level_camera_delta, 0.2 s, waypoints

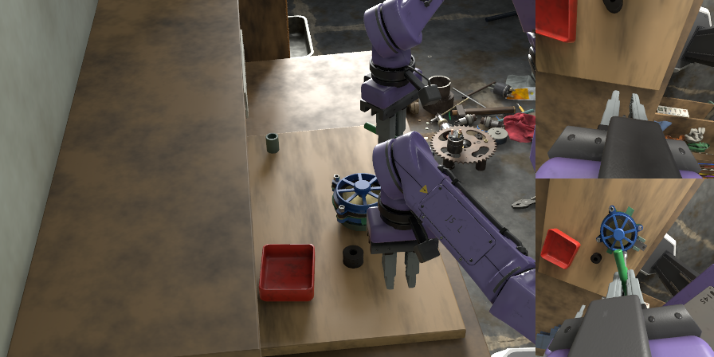R 148 766 1053, 1 100 0, 74 0 68, 11. L 135 850 824, 0 100 0, 100 0 4, 21. Base. Camera 982, -5 62 78, 100 7 0

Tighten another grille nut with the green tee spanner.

R499500500500546500489 L499500500 B500500500
